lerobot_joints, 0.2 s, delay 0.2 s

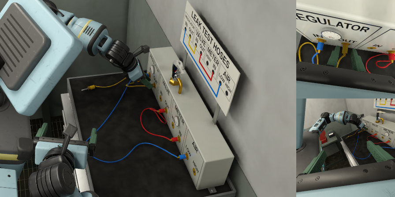R joints 84 36 9 144 -69 89 30, 269 -153 344, 28 91 -29, 95 -31 -5, 110. L joints 129 52 -115 99 -113 51 55, 639 302 64, 63 -4 -77, -6 -100 -1, 31. Torso joints 450. Camera 203 -826 1072, 27 69 -67, 95 -29 9
{"right_j1.pos": 84.0, "right_j2.pos": 35.9, "right_j3.pos": 9.4, "right_j4.pos": 143.9, "right_j5.pos": -68.8, "right_j6.pos": 89.2, "right_j7.pos": 30.4, "right_grip.pos": 100, "left_j1.pos": 129.4, "left_j2.pos": 52.0, "left_j3.pos": -114.8, "left_j4.pos": 99.2, "left_j5.pos": -112.8, "left_j6.pos": 50.9, "left_j7.pos": 54.8, "left_grip.pos": 28, "t1.pos": 449.5}

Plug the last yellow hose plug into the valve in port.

{"right_j1.pos": 84.0, "right_j2.pos": 35.9, "right_j3.pos": 9.4, "right_j4.pos": 143.9, "right_j5.pos": -68.8, "right_j6.pos": 89.2, "right_j7.pos": 30.4, "right_grip.pos": 100, "left_j1.pos": 134.5, "left_j2.pos": 60.3, "left_j3.pos": -114.7, "left_j4.pos": 104.8, "left_j5.pos": -100.4, "left_j6.pos": 47.2, "left_j7.pos": 31.6, "left_grip.pos": 28, "t1.pos": 449.5}
